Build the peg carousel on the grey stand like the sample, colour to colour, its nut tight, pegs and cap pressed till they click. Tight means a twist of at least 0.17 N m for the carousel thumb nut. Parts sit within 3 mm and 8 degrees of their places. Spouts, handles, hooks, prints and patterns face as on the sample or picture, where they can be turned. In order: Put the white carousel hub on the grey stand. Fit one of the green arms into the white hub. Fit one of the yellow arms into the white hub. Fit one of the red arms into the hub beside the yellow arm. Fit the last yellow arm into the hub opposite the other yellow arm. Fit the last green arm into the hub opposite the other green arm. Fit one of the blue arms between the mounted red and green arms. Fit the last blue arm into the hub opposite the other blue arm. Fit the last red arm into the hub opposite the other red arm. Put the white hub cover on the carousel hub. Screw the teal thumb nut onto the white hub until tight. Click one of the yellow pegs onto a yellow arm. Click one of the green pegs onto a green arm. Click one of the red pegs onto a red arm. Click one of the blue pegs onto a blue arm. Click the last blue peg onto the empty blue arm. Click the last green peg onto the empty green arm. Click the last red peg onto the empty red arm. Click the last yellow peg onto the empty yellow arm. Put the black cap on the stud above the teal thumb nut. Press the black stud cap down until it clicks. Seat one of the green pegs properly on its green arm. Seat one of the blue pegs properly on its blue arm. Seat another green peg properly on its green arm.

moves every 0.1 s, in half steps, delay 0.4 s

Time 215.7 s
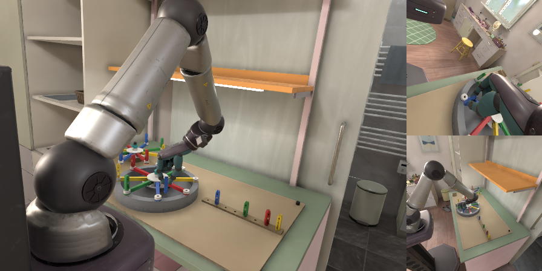C515 R477589443492600498401492493000t515538624i516558625m507545564r490542556l478542551e488478391

hold
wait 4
R502502495502502499500
R504506494504506500500
R504508494
R503510497
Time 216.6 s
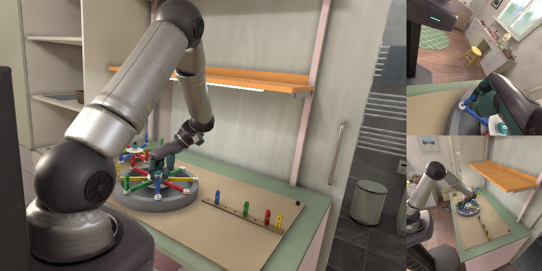C515 R472589442491600496403491479000t515538624i516558625m507545564r490542556l478542551e486479393

R501512497
R501516497
R501518497
R504522498
R504524500
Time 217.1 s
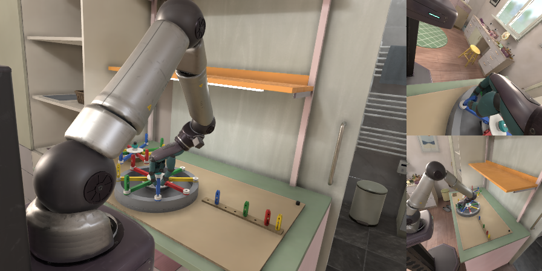C515 R473591442491600499402491481000t515538624i516558625m507545564r490542556l478542551e487479392

R504526500
R502526499
R501526497
hold
R502522499
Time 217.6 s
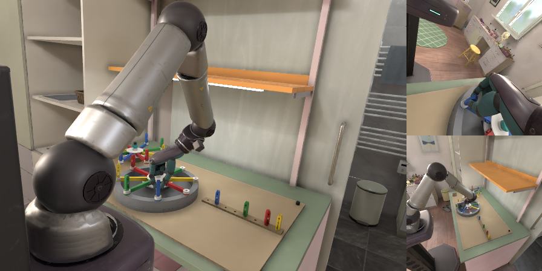C515 R473593442491600499402490481000t515539623i516559625m507545564r490542556l478542551e488480393

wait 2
R501506497
R501494497
R494492496
R487494495
R485496496
hold
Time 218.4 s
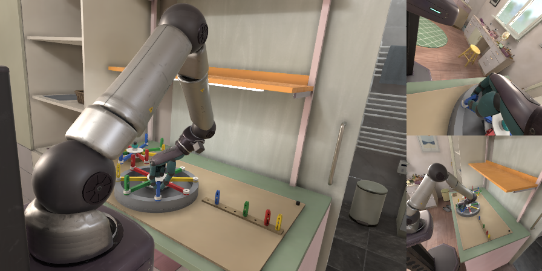C515 R473594442490600499402490481000t516539623i516559625m507545564r490542556l478542551e489481394

hold
hold
hold
R498496496t500508497i501492497
R498490496t500501500i500499500
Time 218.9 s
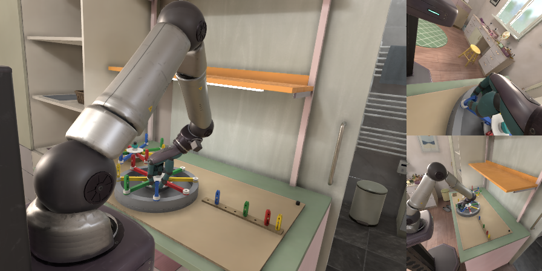C515 R471593442491600499402491481000t516538624i516558625m507545563r490542556l478542551e488480393

R499470498t500498500i500502500
R501448497t500497500i499504500
R508438499500502500500t500491500i499510500m500500502r500499502l500499501e481474476
R520446502502506499500t500490500m500499505r500499506l501498505
R552468515500518500500t500492500i500506500m500499504r500499505l500499503
R585484526499528498500t499497500m500499507l501498505
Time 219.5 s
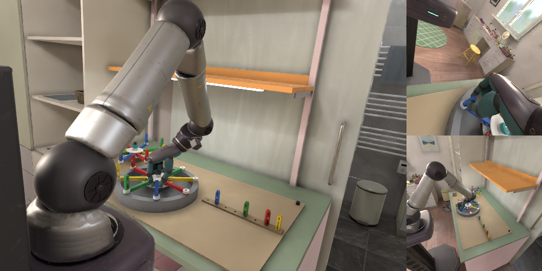C515 R471591442491600498402491481003t516534624i516559625m507545563r490542556l478542551e487479392

R623498536499540498500r500500502l500499504
R645506544501548497500m500500505
R660524546501552497500r500500502
R660544548500554496500m499500502r500500502l500500501
R650566544498550496500l501500501
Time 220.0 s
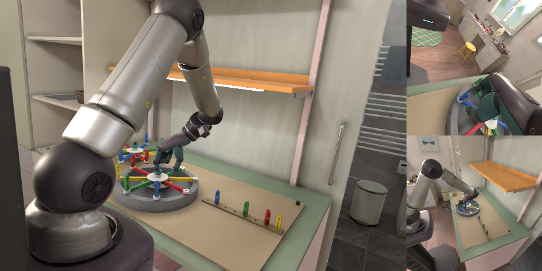C515 R480582445491600499401491492016t515525624i515569625m507543570r490541561l479540556e486476388

R630574539500544496500r500500502e562578532
R594564527501532497500
R559544516501520497500r500500502
R527522506
hold
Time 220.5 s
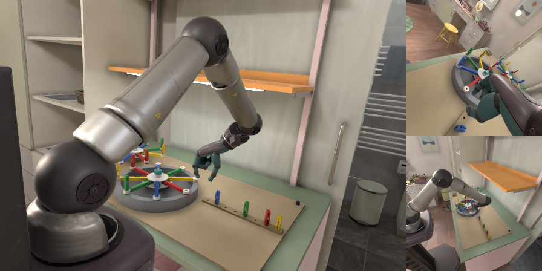C515 R512590455493600501404493527016t515525624i515569625m506543574r490541564l479539559e500487392

hold
hold
hold
hold
hold
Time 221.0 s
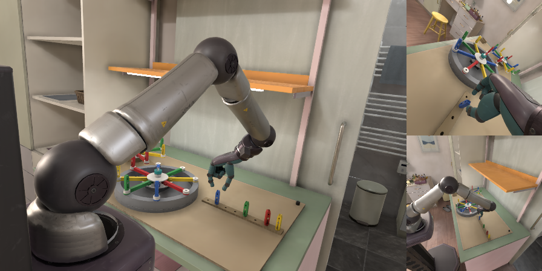C515 R522597458495600502408494539016t515525624i515569625m506543574r491541566l479539559e506495395

R499514498500502500500t500505500i499496500
R499528498500504500500
R499538498t500505500i500495500
R499536498t500504500i500495500
R499524498t500504500i501495500
R499514498t500504500i500495500
R499506498t500504500i501494500
Rt500504500i500495500
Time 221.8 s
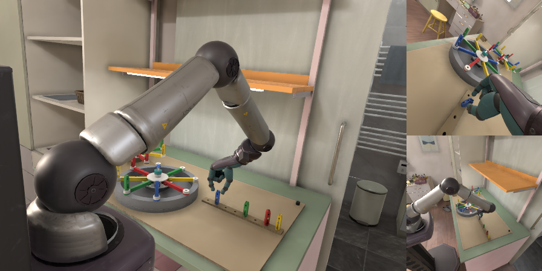C515 R522602458495600502409494540009t515530624i515565625m506543574r491541566l479539559e507497396

Rt500502499i500497499
Rt501509497i501492497m500501498r500500498l500500499
Rt502515494i503486494m501500497r500500497l500500497
Rt502518494i503484494
R499494498m500500497r499500497
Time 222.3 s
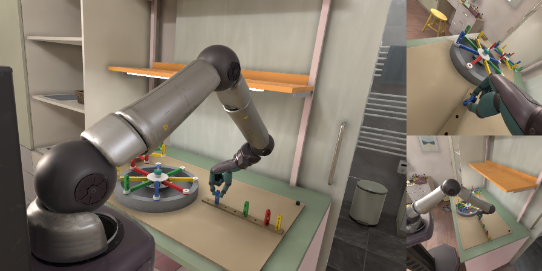C515 R522604458495600502409494540002t515534625i516559626m506543574r491541566l479539559e508499396

R499484498i502484494m500500497r499500497l501501498
R493462505502504499500m500500497l501501498
R482432514502508499500m500500497r500500497l501501498
R460414535500518500500m500500497l500500498
R431410558500530500500m500500497r500501497l500500498e439440496
